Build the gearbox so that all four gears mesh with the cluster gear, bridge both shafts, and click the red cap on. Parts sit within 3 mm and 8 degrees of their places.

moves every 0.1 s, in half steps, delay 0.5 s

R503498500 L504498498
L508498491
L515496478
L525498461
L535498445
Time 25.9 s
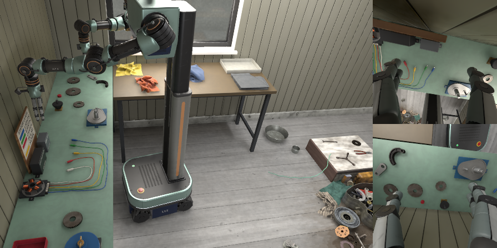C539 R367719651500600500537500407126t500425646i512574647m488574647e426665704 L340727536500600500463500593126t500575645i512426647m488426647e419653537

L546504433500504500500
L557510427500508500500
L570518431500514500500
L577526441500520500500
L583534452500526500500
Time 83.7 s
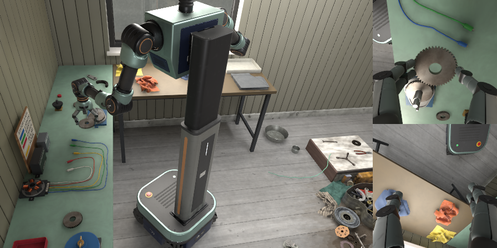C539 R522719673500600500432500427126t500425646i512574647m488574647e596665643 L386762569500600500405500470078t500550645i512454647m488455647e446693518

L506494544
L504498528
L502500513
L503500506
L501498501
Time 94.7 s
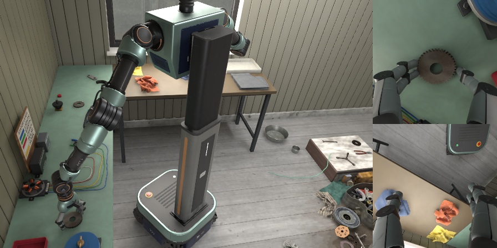C539 R522718673500600500432500427126t500425646i512574647m488574647e595665643 L409782422500600501454501411075t500552645i512459646m488461646e449661448

L497470509
L495458528499502501500i500513498m500513498
L496452557499504501500
L495460585500506500500
L492474602500508500500
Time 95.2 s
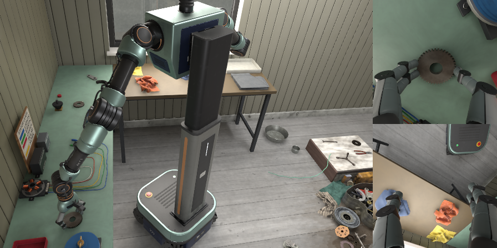C539 R522718673500600500432500427126t500425646i512574647m488574647e595665643 L409781422500600501454501411068t500546645i512461647m488462647e449659447

L491484606500506500500
L491488604501506499500
L490488605501506499500
L490486608500508500500
L489486602500508500500
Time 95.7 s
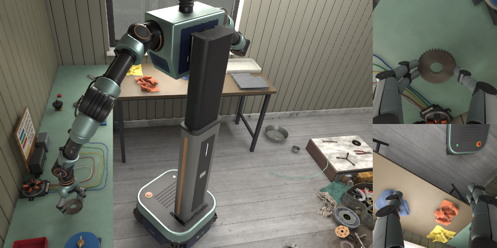C539 R522718673500600500432500427126t500425646i512574647m488574647e595665643 L407772439499600500449499414068t500547645i512461647m488462647e444643441

L491486604501506501500
L491488604501506501500
L490488605500508500500
L490486605500508500500
L491486604500508500500
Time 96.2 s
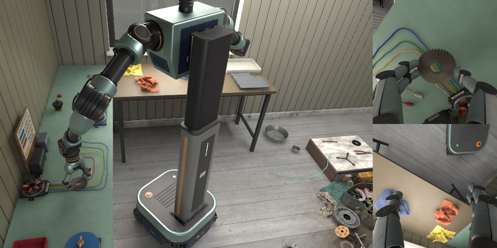C539 R522718673500600500432500427126t500425646i512574647m488574647e595665643 L404770467500600500444500417068t500547645i512461647m488462647e442646443

L491486604500508500500
L491486604501508501500
L491486604501506501500
L491488604500506500500
L490488605500508500500
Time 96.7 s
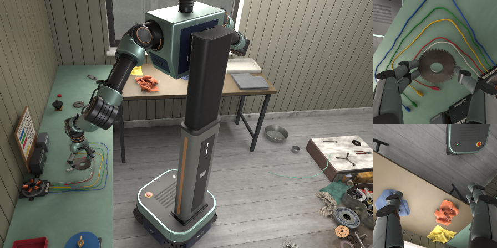C539 R522718673500600500432500427126t500425646i512574647m488574647e595665643 L400767496500600500438500421068t500547645i512461647m488462647e447663451

L491486604500508500500
L491486601500508500500
L489486602501508501500
L491486604501506501500
L491486601500506500500
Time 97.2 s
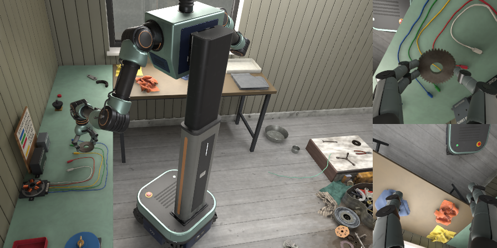C539 R522718673500600500432500427126t500425646i512574647m488574647e595665643 L397765524500600500433500426068t500547645i512461647m488462647e452683472

L490486605500508500500
L491486604500508500500
L491486604501508501500
L489486602501506501500
L489486599500506500500
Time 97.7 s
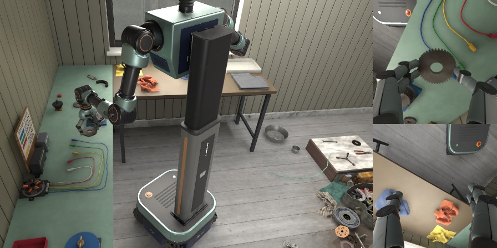C539 R522718673500600500432500427126t500425646i512574647m488574647e595665643 L394762553500600500428500430068t500547645i512461647m488462647e453694500

L492486594500508500500
L493490581501506501500
L494492565501504501500
L497496541
L498498526501502501500
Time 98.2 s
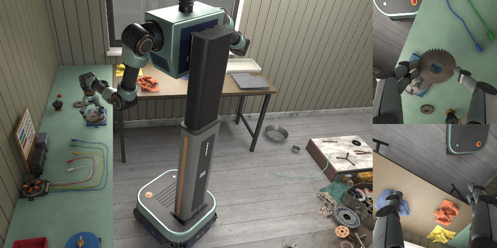C539 R522719673500600500432500427126t500425646i512574647m488574647e596665643 L390760581500600500423500436068t500547645i512461647m488462647e449692528

L499500513
L499500507
L500500500
hold
hold
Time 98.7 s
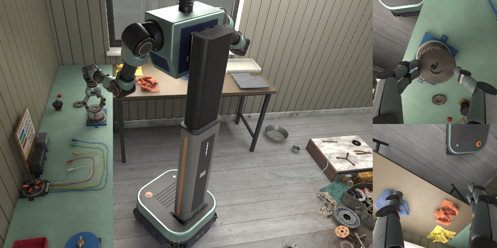C539 R522719673500600500432500427126t500425646i512574647m488574647e596665643 L389760597499600500421499439068t500547645i512461647m488462647e445686542

hold
hold
hold
L500494494
hold
hold
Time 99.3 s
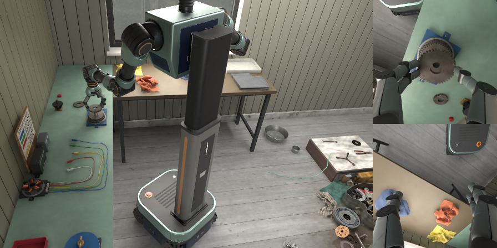C539 R522719673500600500432500427126t500425646i512574647m488574647e596665643 L389761598499600500421499439068t500547645i512461647m488462647e444686543

hold
L501506499500500497500
L503516500
L500520500499500499500
L501522499
L501522499
L503524497
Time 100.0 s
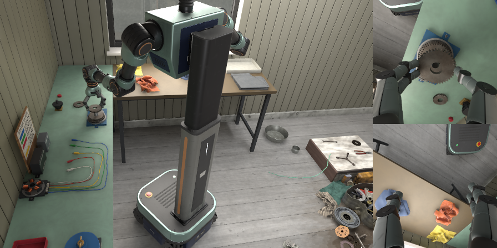C539 R522719673500600500432500427126t500425646i512574647m488574647e596665643 L389761598499600500421500439068t500547645i512461647m488462647e444686542

L499520499
L500518497
L507516498t500483498i500509499m500510499
L507520498t500483497
hold
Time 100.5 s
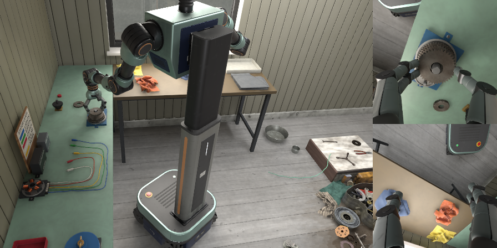C539 R522719673500600500432500427126t500425646i512574647m488574647e596665643 L389768598501600499421500439068t500547645i512461647m488462647e441684544

hold
hold
L508506497
L508492497
L508476500
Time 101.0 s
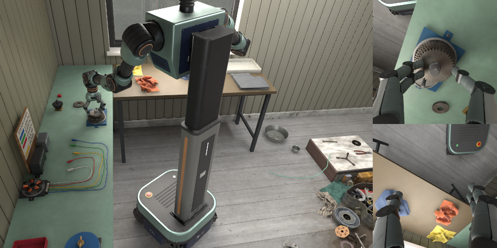C539 R523718673500600500432500426126t500425646i512574647m488574647e595665643 L388769598500600500421500439053t500542645i512471645m488472645e439682545

L511460502t500482497i500505499m500506499
L511462500t500487498i500506499m500506499
L506474497t500491499i500508499m500508499
L501488496t500502503i500499503m500499503
Lt500501503i500499503m500499503
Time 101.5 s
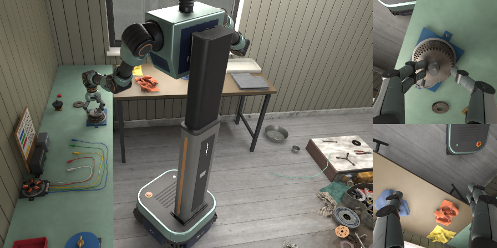C539 R521719673500600500432500427126t500425646i512574647m488574647e595665643 L387769597501600500421500439044t500538645i512477644m488477645e441684544

Lt500500502i500500502m500501502
L499498499t500497501i500504501m500504501
Lt500496500i500505500m500505500
Lt500496500i500505500m500506500
Lt500495500i500505500m500506500
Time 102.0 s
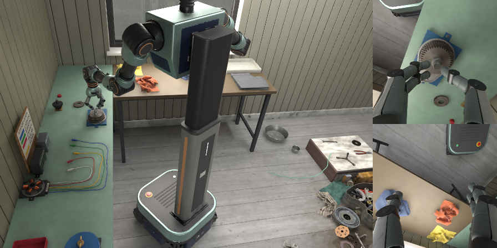C539 R522719673500600500432500427126t500425646i512574647m488574647e596665643 L389762598500600499421500439023t500522644i512482645m488483646e443685543

Lt500496500i500505500m500506500
Lt500496501i500505500m500506500
Lt500496501i500505500m500506500
Lt500495500i500505500
Lt500494500i500505500 B503500497
